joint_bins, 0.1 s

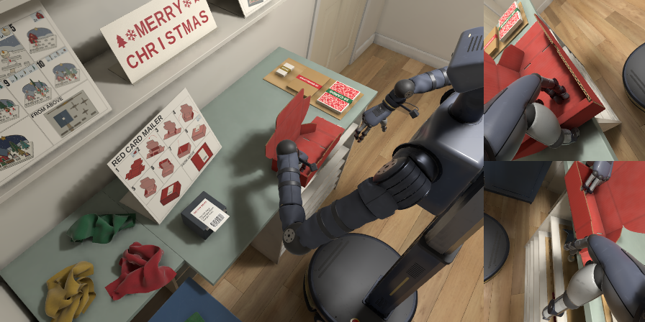R joints 5 77 -39 135 62 -46 -12, 305 -229 926, -4 -10 -99, 45 89 -10, 96, tips 16 -12 123, 24 106 124, 6 106 125, -10 40 66, -21 39 60. L joints 27 35 -46 106 62 -76 -40, 422 111 882, -1 13 -99, -8 99 13, 50, tips 15 -15 124, 24 -80 126, 6 -79 126, -10 -41 66, -22 -39 60. Torso joints 798. Base. Camera 11 853 2033, 42 -44 -79, -73 -69 0

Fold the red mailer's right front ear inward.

131 123 127 127 129 123 124 255 128 128 128 128 128 128 128 128 128 128 128 128 128 128 128 125 132 130 131 128 130 130 136 128 128 128 128 128 128 128 128 128 128 128 128 128 128 128 128 130 128 126
